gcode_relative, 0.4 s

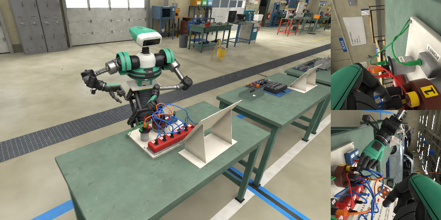R 504 -357 302, 66 40 -63, -42 90 12, 15, tips 15 26 124, 15 69 125, 6 43 74, -10 40 66, -21 39 59. L 497 -114 144, 81 13 -57, -21 97 -8, 4, tips 16 -32 124, 16 -57 126, 7 -46 63, -10 -43 56, -22 -42 51. Base. Camera 1724 -690 917, -77 41 -48, 45 89 4

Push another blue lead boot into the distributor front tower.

T1 G91 G1 X0.0 Y0.0 Z0.0 A0.0 B0.0 C0.0 S15.3
T2 G91 G1 X0.0 Y-0.1 Z-0.6 A0.0 B0.0 C0.0 S0.0
